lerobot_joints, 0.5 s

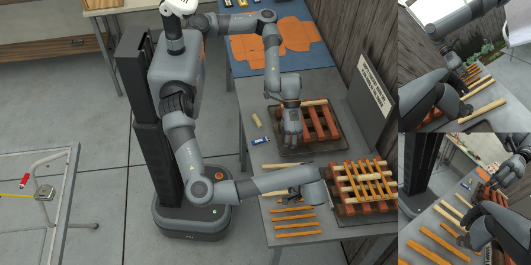R joints 24 65 -20 93 105 -91 -82, 501 -340 896, 0 0 -100, -21 98 0, 22, tips 17 27 124, 25 66 125, 6 66 124, -13 40 66. L joints 77 38 -77 111 76 -43 17, 466 -151 976, -6 -9 -99, -25 96 -7, 27, tips 17 -25 124, 25 -69 125, 6 -69 124, -13 -40 67. Torso joints 664. Base. Camera 350 -1026 2100, -16 61 -77, 99 14 -9
{"right_j1.pos": 24.4, "right_j2.pos": 64.7, "right_j3.pos": -20.0, "right_j4.pos": 92.7, "right_j5.pos": 105.0, "right_j6.pos": -91.2, "right_j7.pos": -82.0, "right_grip.pos": 23, "right_thumb_x.pos": 16.7, "right_thumb_y.pos": 27.2, "right_thumb_z.pos": 123.9, "right_index_x.pos": 25.3, "right_index_y.pos": 66.2, "right_index_z.pos": 124.7, "right_middle_x.pos": 5.6, "right_middle_y.pos": 65.8, "right_middle_z.pos": 124.3, "right_ring_x.pos": -13.1, "right_ring_y.pos": 40.0, "right_ring_z.pos": 66.2, "left_j1.pos": 77.1, "left_j2.pos": 38.2, "left_j3.pos": -77.5, "left_j4.pos": 111.0, "left_j5.pos": 75.6, "left_j6.pos": -43.2, "left_j7.pos": 17.0, "left_grip.pos": 28, "left_thumb_x.pos": 16.8, "left_thumb_y.pos": -25.0, "left_thumb_z.pos": 123.7, "left_index_x.pos": 25.5, "left_index_y.pos": -68.7, "left_index_z.pos": 124.6, "left_middle_x.pos": 5.6, "left_middle_y.pos": -68.9, "left_middle_z.pos": 124.5, "left_ring_x.pos": -13.1, "left_ring_y.pos": -40.3, "left_ring_z.pos": 66.8, "t1.pos": 663.9, "forward.pos": 0.0, "left.pos": 0.0, "turn_left.pos": 0.0}

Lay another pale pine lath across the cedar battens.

{"right_j1.pos": 24.4, "right_j2.pos": 64.6, "right_j3.pos": -20.1, "right_j4.pos": 92.6, "right_j5.pos": 104.9, "right_j6.pos": -91.1, "right_j7.pos": -82.1, "right_grip.pos": 23, "right_thumb_x.pos": 16.6, "right_thumb_y.pos": 27.3, "right_thumb_z.pos": 123.9, "right_index_x.pos": 25.3, "right_index_y.pos": 65.7, "right_index_z.pos": 124.7, "right_middle_x.pos": 5.6, "right_middle_y.pos": 65.9, "right_middle_z.pos": 124.3, "right_ring_x.pos": -13.2, "right_ring_y.pos": 40.0, "right_ring_z.pos": 66.3, "left_j1.pos": 82.5, "left_j2.pos": 32.5, "left_j3.pos": -82.4, "left_j4.pos": 109.6, "left_j5.pos": 72.6, "left_j6.pos": -44.6, "left_j7.pos": 18.9, "left_grip.pos": 29, "left_thumb_x.pos": 17.1, "left_thumb_y.pos": -24.8, "left_thumb_z.pos": 123.7, "left_index_x.pos": 25.6, "left_index_y.pos": -68.7, "left_index_z.pos": 124.7, "left_middle_x.pos": 5.6, "left_middle_y.pos": -68.8, "left_middle_z.pos": 124.4, "left_ring_x.pos": -13.3, "left_ring_y.pos": -40.2, "left_ring_z.pos": 66.9, "t1.pos": 664.9, "forward.pos": 0.0, "left.pos": 0.0, "turn_left.pos": 0.0}
